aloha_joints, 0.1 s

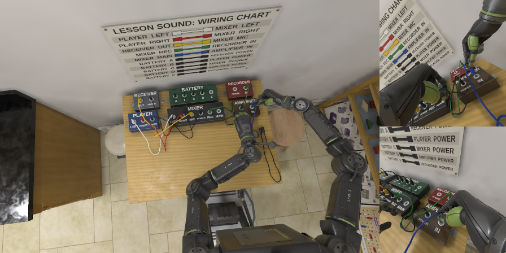R joints 76 35 -93 54 132 -36 -8, 651 -160 931, -13 61 -78, 98 21 1, 0, tips 16 42 125, 17 53 126, 7 44 65, -10 43 58, -22 41 53. L joints 38 -2 -55 90 -26 -77 59, 571 -62 956, 49 2 -87, -87 -3 -49, 6, tips 15 -31 125, 16 -62 125, 6 -44 75, -10 -40 66, -21 -39 59. Torso joints 467. Base. Camera 335 216 1965, 21 -2 -98, -9 -100 0
[0.666, -0.041, -0.967, 1.564, -0.451, -1.352, 1.034, 0.07, 0.015, -0.031, 0.125, 0.016, -0.062, 0.125, 0.006, -0.044, 0.075, -0.010, -0.040, 0.066, -0.021, -0.039, 0.059, 1.324, 0.613, -1.628, 0.937, 2.312, -0.629, -0.143, 0.00, 0.016, 0.042, 0.125, 0.017, 0.053, 0.126, 0.007, 0.044, 0.065, -0.010, 0.043, 0.058, -0.022, 0.041, 0.053, 0.467, 0.000, 0.000, 0.000]

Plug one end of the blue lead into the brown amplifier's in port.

[0.667, -0.042, -0.966, 1.560, -0.450, -1.350, 1.035, 0.07, 0.015, -0.031, 0.125, 0.015, -0.062, 0.125, 0.006, -0.044, 0.075, -0.010, -0.040, 0.067, -0.021, -0.039, 0.059, 1.299, 0.598, -1.618, 0.912, 2.313, -0.629, -0.165, 0.00, 0.016, 0.054, 0.121, 0.019, 0.039, 0.121, 0.007, 0.045, 0.064, -0.011, 0.043, 0.057, -0.022, 0.042, 0.052, 0.467, 0.000, 0.000, 0.000]
